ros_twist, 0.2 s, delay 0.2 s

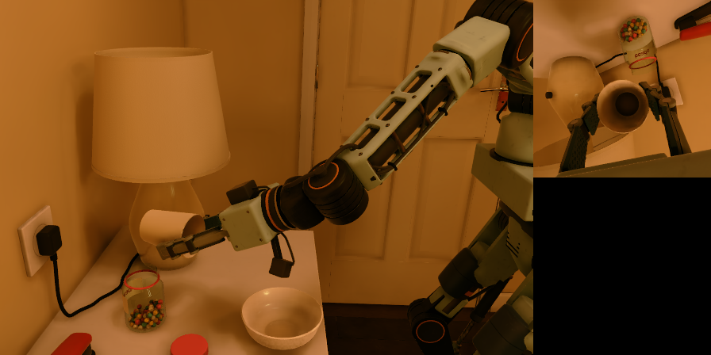R 724 320 943, 82 -34 -46, 39 92 0, 66. Camera 566 958 1296, 3 -93 -35, -100 -4 1

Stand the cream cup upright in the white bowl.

twist: {linear: {x: -0.138, y: -0.026, z: -0.009}, angular: {x: 0.42, y: 0.56, z: -0.82}}
gripper: {position: 0.056}
